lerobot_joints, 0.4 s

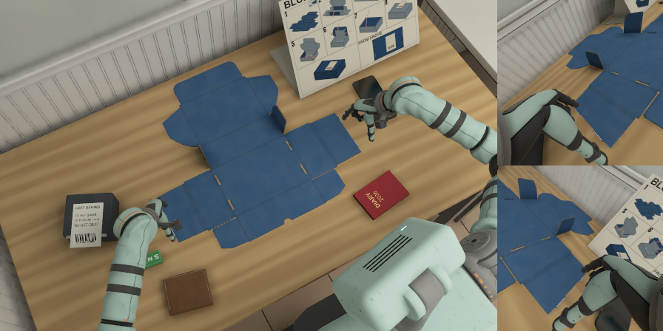R joints 44 63 -23 100 98 -87 52, 539 -281 75, -23 21 -95, 96 21 -18, 61, tips 13 -11 103, 13 89 104, 5 37 62. L joints 50 69 -35 100 99 -78 51, 541 278 75, -23 -20 -95, -96 21 19, 61, tips 13 11 103, 13 -89 104, 5 -37 62. Torso joints 196. Base. Camera 80 271 1323, 37 -18 -91, -47 -88 -2
{"right_j1.pos": 43.5, "right_j2.pos": 62.8, "right_j3.pos": -23.2, "right_j4.pos": 99.9, "right_j5.pos": 97.6, "right_j6.pos": -87.2, "right_j7.pos": 52.1, "right_grip.pos": 75, "right_thumb_x.pos": 12.8, "right_thumb_y.pos": -10.6, "right_thumb_z.pos": 103.2, "right_index_x.pos": 12.8, "right_index_y.pos": 88.6, "right_index_z.pos": 103.8, "right_middle_x.pos": 5.3, "right_middle_y.pos": 36.7, "right_middle_z.pos": 62.3, "left_j1.pos": 49.8, "left_j2.pos": 69.0, "left_j3.pos": -34.9, "left_j4.pos": 99.6, "left_j5.pos": 99.4, "left_j6.pos": -78.0, "left_j7.pos": 50.8, "left_grip.pos": 75, "left_thumb_x.pos": 12.8, "left_thumb_y.pos": 10.5, "left_thumb_z.pos": 103.2, "left_index_x.pos": 12.7, "left_index_y.pos": -89.0, "left_index_z.pos": 103.8, "left_middle_x.pos": 5.3, "left_middle_y.pos": -36.6, "left_middle_z.pos": 62.3, "t1.pos": 195.6, "forward.pos": 0.0, "left.pos": 0.0, "turn_left.pos": 0.0}

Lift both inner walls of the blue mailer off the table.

{"right_j1.pos": 38.8, "right_j2.pos": 65.4, "right_j3.pos": -21.7, "right_j4.pos": 99.7, "right_j5.pos": 99.1, "right_j6.pos": -85.6, "right_j7.pos": 49.2, "right_grip.pos": 75, "right_thumb_x.pos": 12.6, "right_thumb_y.pos": -10.3, "right_thumb_z.pos": 103.3, "right_index_x.pos": 12.8, "right_index_y.pos": 88.7, "right_index_z.pos": 103.7, "right_middle_x.pos": 5.4, "right_middle_y.pos": 36.2, "right_middle_z.pos": 62.7, "left_j1.pos": 45.2, "left_j2.pos": 71.7, "left_j3.pos": -33.7, "left_j4.pos": 99.6, "left_j5.pos": 100.9, "left_j6.pos": -75.8, "left_j7.pos": 47.1, "left_grip.pos": 75, "left_thumb_x.pos": 12.7, "left_thumb_y.pos": 10.3, "left_thumb_z.pos": 103.3, "left_index_x.pos": 12.8, "left_index_y.pos": -89.0, "left_index_z.pos": 104.1, "left_middle_x.pos": 5.4, "left_middle_y.pos": -36.1, "left_middle_z.pos": 62.7, "t1.pos": 195.5, "forward.pos": -0.1, "left.pos": -0.2, "turn_left.pos": 0.0}
